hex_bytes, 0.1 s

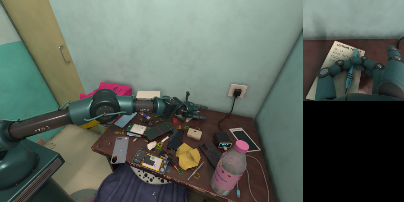R 239 601 699, 53 64 55, 82 -25 -51, 0, tips 0 -12 129, 35 87 140, 12 3 130, -12 10 131, -35 88 140. Camera 621, -3 58 81, 100 5 0

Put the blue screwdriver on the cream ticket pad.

800800800800800800FDD8007E680080080080080080080080081A800800800800
